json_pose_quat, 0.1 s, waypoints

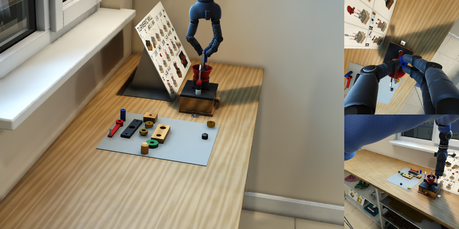R 773 -327 200, -5 -3 -100, -88 -48 6, 4, tips 0 -14 176, 15 12 177, -15 13 178. Base. Camera 261 1483 814, 29 -86 -42, -94 -35 6
{"arm": {"position": [0.773, -0.327, 0.200], "rotation": [0.024, 0.859, -0.511, -0.014], "gripper": 0.004, "thumb": [0.000, -0.014, 0.176], "index": [0.015, 0.012, 0.177], "middle": [-0.015, 0.013, 0.178]}, "base": [0.000, 0.000, 0.000]}

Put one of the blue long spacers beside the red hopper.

{"arm": {"position": [0.773, -0.328, 0.200], "rotation": [0.022, 0.860, -0.510, -0.011], "gripper": 0.000, "thumb": [0.000, -0.007, 0.173], "index": [0.015, 0.009, 0.176], "middle": [-0.015, 0.006, 0.176]}, "base": [0.000, -0.001, 0.000]}
